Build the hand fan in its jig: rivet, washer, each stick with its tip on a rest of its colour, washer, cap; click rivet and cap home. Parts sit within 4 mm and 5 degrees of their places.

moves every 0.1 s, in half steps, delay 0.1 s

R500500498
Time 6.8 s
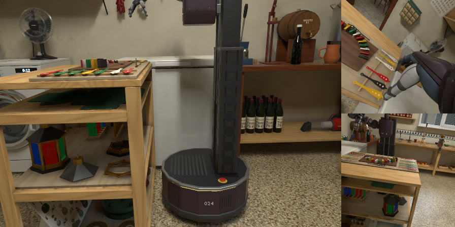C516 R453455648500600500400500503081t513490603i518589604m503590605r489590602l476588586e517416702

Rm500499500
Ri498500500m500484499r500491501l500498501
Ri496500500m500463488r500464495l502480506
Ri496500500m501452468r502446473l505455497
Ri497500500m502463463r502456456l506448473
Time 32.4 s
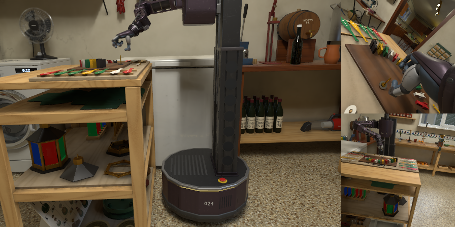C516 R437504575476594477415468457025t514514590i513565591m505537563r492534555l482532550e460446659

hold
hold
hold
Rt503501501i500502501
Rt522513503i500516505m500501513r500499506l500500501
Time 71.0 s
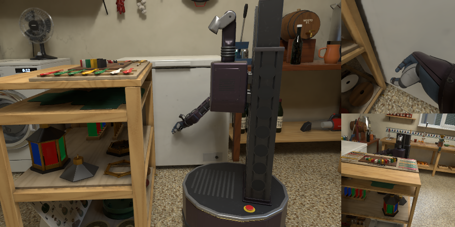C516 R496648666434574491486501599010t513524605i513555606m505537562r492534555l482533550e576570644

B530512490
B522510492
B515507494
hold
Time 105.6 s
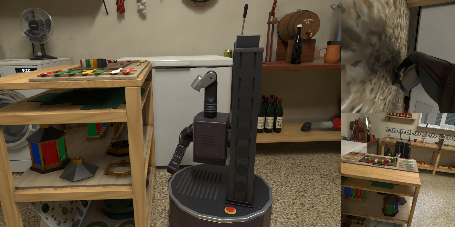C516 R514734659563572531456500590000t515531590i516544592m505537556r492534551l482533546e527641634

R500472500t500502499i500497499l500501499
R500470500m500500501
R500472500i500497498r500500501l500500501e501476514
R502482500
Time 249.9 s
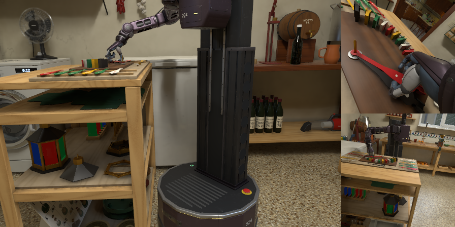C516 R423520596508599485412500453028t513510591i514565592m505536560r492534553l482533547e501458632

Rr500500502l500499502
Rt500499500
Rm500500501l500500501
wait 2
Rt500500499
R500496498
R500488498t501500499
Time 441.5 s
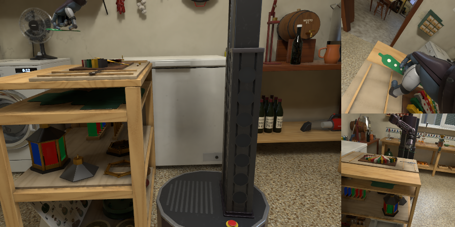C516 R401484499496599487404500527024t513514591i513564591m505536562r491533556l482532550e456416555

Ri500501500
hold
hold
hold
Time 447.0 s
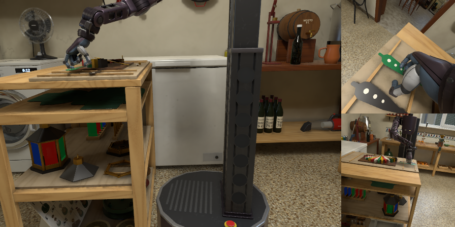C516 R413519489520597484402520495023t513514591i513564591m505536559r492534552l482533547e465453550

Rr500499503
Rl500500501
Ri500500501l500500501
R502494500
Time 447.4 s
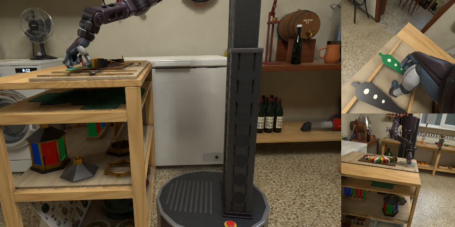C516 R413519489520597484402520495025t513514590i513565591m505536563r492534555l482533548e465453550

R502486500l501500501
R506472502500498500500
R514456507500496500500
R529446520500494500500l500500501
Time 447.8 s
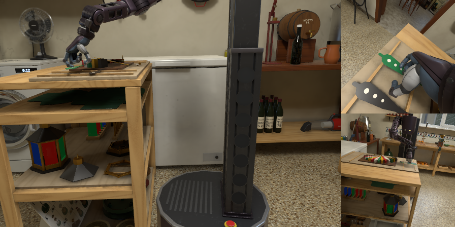C516 R414516489521597485402520494025t513514590i513565592m505536563r492533555l482533549e465452553

R548444535500490500500i500500499
R567458546500484500500e509482590
R581474555500480500500e520488597
R592490561500480500500e530494596
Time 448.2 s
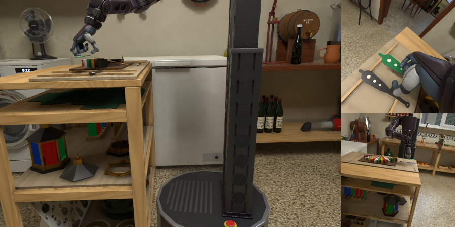C516 R425506497521597486403519485025t513514590i513565591m505536563r492533555l482533550e466449569

R594498565500478500500
R594500565500478500500
R594502565500478500500
R594504563500478500500
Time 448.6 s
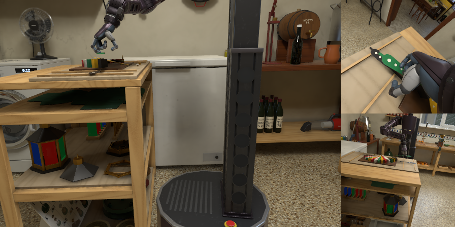C516 R440505509522597489405518473025t513514590i513565591m505536563r492533555l482533550e474449587

R594508563500478500500
R590520559500480498500i500499500e556496569
R579536551500482498500
R562552540502484498500
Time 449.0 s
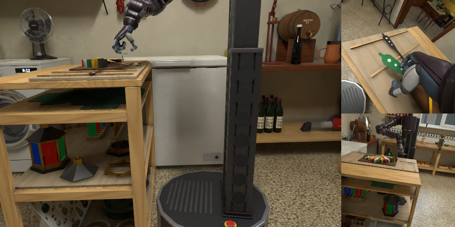C516 R458508521523597491410518460025t513514590i513565591m505536563r492533555l482533550e485448601

R544560529502488500500
R525554517
R510540505500498500500
R504522500
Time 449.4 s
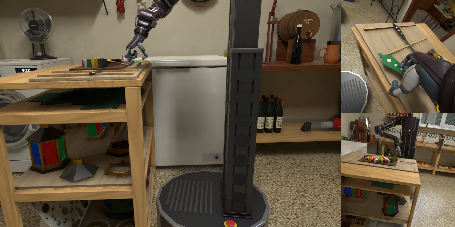C516 R465518527523597493413518454024t513514590i513564591m505536563r492533555l482533550e491452603

R500510498i499501500
Ri499501501
R500500498
hold
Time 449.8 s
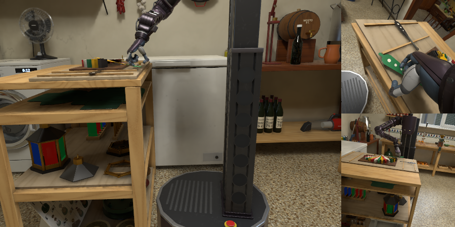C516 R465520527524597493413518454025t513514590i513566592m505536563r492533555l482533550e491453603

hold
hold
Ri500499499
R498500496
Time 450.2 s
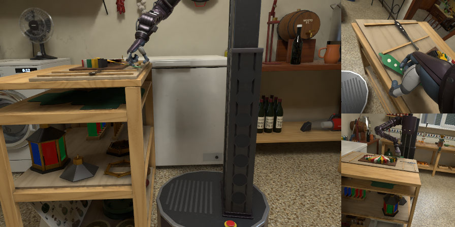C516 R466520527524597493413518454025t513514590i513565592m505536563r492533555l482533550e491453603

hold
hold
hold
R500506498502502498500
R500510496504504496500
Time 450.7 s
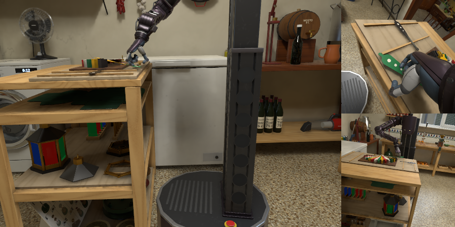C516 R465520526524597493413518454025t513514590i513565591m505536563r492533555l482533550e491453603

R500514496
R500512496502502498500
R500510500i500501500
hold
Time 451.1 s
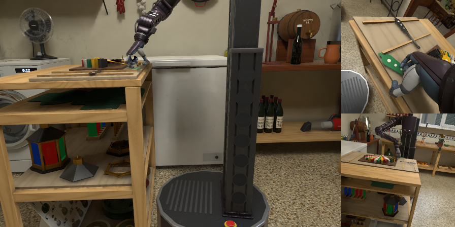C516 R465523526525597495412521456025t513514590i513565591m505536563r492533555l482533550e490455601

hold
hold
hold
R498500496
R496500494
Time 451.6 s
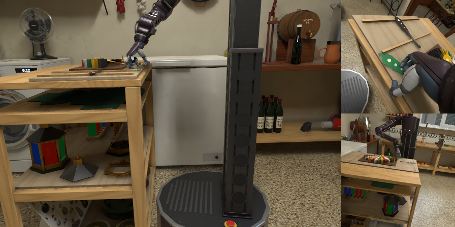C516 R465523526526597495412521456025t513514590i513566591m505536563r492533555l482533550e490455601

R492500494
R492500494i499499500
R490500493
R490498493
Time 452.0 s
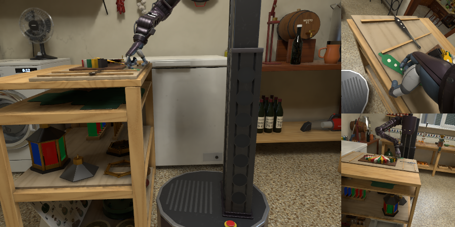C516 R464524526526596495412521456024t513514590i514563591m505536563r492533555l482533550e489455600

R488498493i499502500
R488498493i499504500
R485498491i499506500
R483496491i498507501
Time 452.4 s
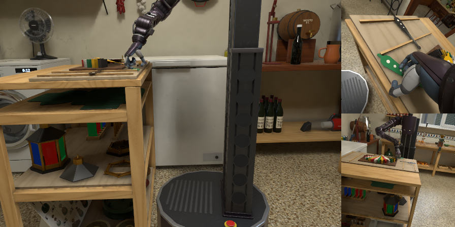C516 R463524525526596495413521457022t513514590i514559590m505536563r492533555l482533550e489455599

R481494489i498509501
R483498491i498510501e488490495
R488498495e490492497
R496500498i500499500
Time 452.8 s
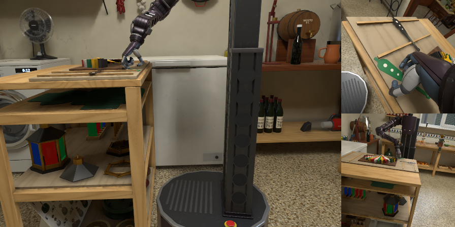C516 R460523524525597495412521456026t513514590i513568591m505536563r492533555l482533550e486454598

hold
hold
Ri500498500
hold
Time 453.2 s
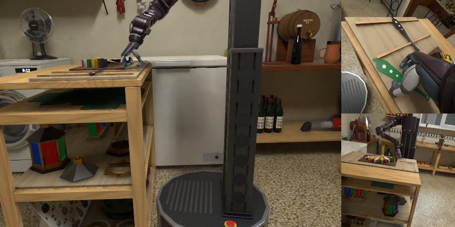C516 R459523524525597495412521456025t513514590i513565592m505536563r492533555l482533550e486454598

R502490498
R502480498
R500460498
R500444498
R500434498
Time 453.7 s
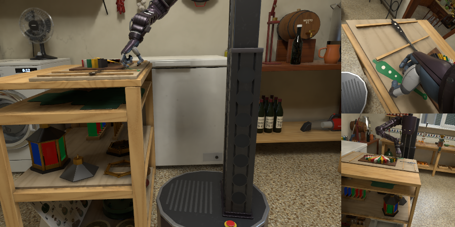C516 R459517524525597495412521457025t513514590i513565592m505536563r492533555l482533550e486451600

R502434498
R502448498
R502464498
hold
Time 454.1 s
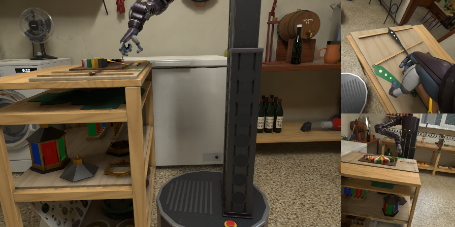C516 R460506524525597495412521457025t513514590i513565592m505536563r492533555l482533550e484446601

R500494496
hold
hold
hold
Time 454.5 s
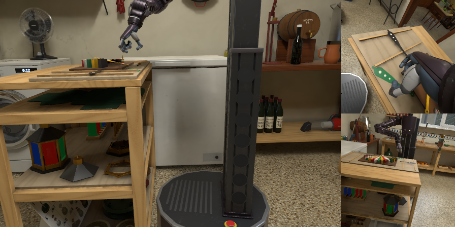C516 R459506524526597495412521456025t513514590i513565592m505536563r492533555l482533550e484446601

B499504497
B497517490
B494532480
B492543473
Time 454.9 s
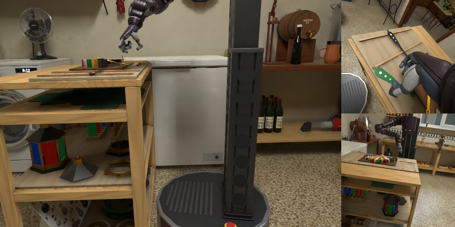C516 R460506519525596493411521460025t513514590i513565592m505536563r492533555l482533550e487446596

R503498490 B491546471
B492539476
B495523486
hold
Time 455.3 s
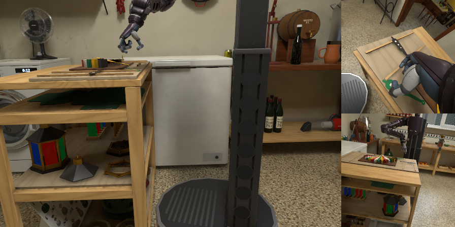C516 R462505508525597493409521465025t513514590i513565592m505536563r492533555l482533550e494446584

hold
hold
hold
hold
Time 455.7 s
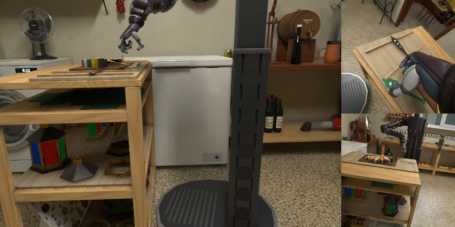C516 R462506510525597492409521465025t513514590i513565592m505536563r492533555l482533550e494446585

hold
hold
hold
hold
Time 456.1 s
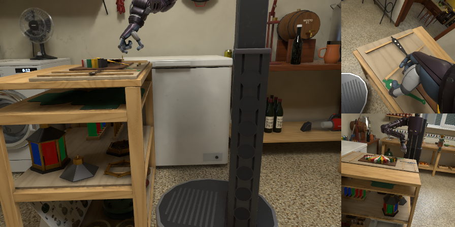C516 R462506510525597492409521465025t513514590i513565592m505536563r492533555l482533550e494446584

hold
R492494506498508502500
R483488519494518504500
R468486542491534511500
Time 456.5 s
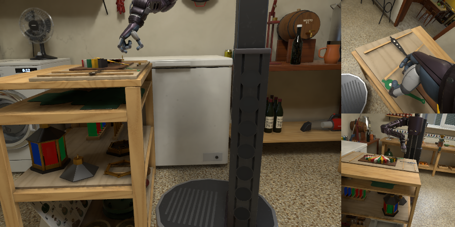C516 R460505511523597490407519469025t513514590i513565592m505536563r492533555l482533550e495445586

R453488561487550517500
R438492578483564523500
R431496586484574527500
R425500593488578531500
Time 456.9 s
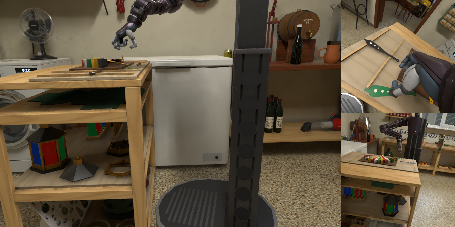C516 R449503524503597474400505507025t513514590i513565592m505536563r492533555l482533550e506447591

R425502591492578533500e530530498
R425502589496578534500e515534487
R429500580498576534500e501538478
R442504566502564528500e490538473
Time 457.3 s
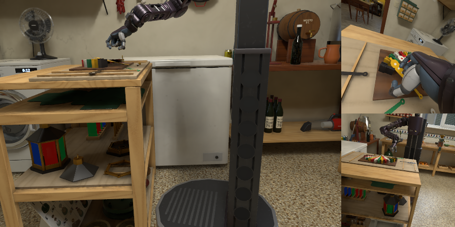C516 R433503542470592477417487555025t513514590i513565592m505536563r492533555l482533550e510454590

R455510549503548522500
R474526528505530514500
R487536513
R496536502502506502500
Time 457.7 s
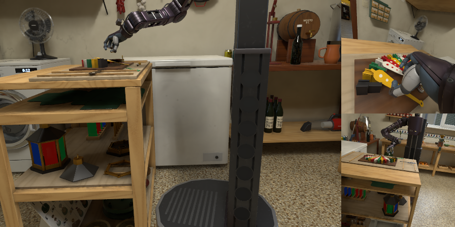C516 R426507549456589487434478572025t513514590i513565592m505536563r492533555l482533550e508460585

R500526500
R502516498
hold
hold
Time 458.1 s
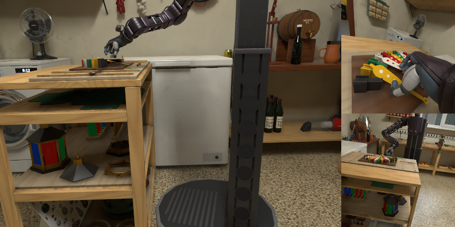C516 R426511549456589488435478572025t513514590i513565592m505536563r492533555l482533550e508461584

hold
R498512492
R495526488
R497530490502498500500
R500522494
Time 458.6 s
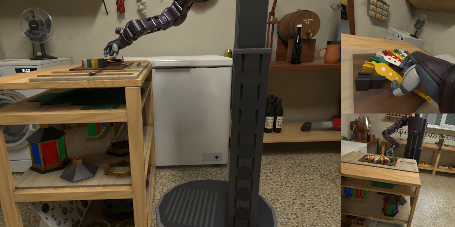C516 R426515548456589488434477572025t513514590i513565592m505536563r492533555l482533550e508463582

R502514498
R500510498
hold
hold
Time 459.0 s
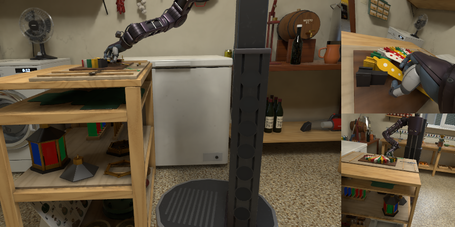C516 R426517548456589488434477572025t513514590i513565592m505536563r492533555l482533550e508464581

hold
Rt501505500i501494500
Rt501511500i501489500
hold
Rt501508500i501495500
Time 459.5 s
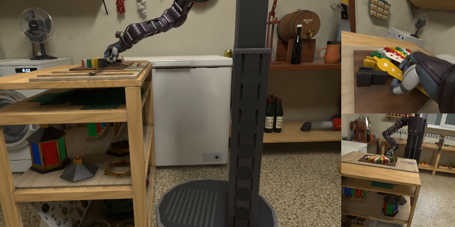C516 R426517548456589488434477572013t514521591i514557592m505536563r492533555l482533550e508464581

Rt500498500i500499499
Rt499495499i500498498m500500498r500501499l500500498
Rm500500497r500500498
Rt500500499i501496499
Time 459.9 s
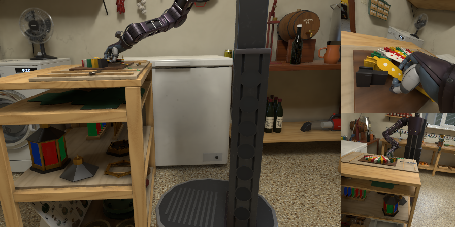C516 R426517548456589488434477572016t513518590i514556591m505537561r492534554l482533549e508464581

Rm500500497r500500498l500500498
hold
Ri500498500r500501498
R502500498t500501500i500498500
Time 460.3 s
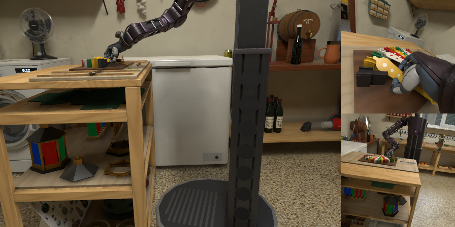C516 R426517548456589488434477572013t514519590i515553591m505537558r492534552l482533547e508464581

Rt500501500
Rt501504501i500501501m500500504r500499504l501500503
Rt501504501
R500498498t501505501
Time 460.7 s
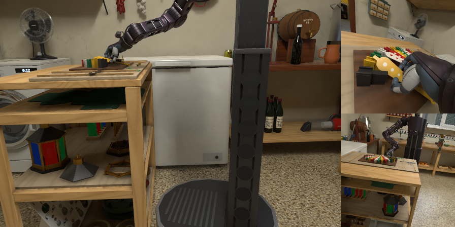C516 R426517548456589488434477572010t515523591i515553592m505536561r492533555l482533549e508464581

Rt500501499i500498499
Rt500501499i500496499m500500498r500501498l500500499
Rr500500498l500500498
Rm500500498r500500498
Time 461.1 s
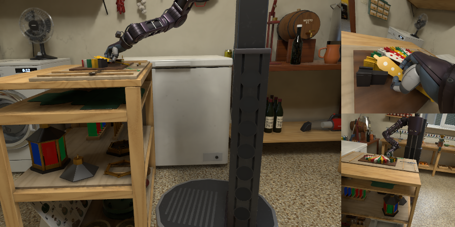C516 R426517548456589488434477572008t515523590i515551591m505536560r492534554l482533549e508464581

Rt500502500i500498500m500500498r500500498l500500498
hold
Rr500501499
Rm500500501
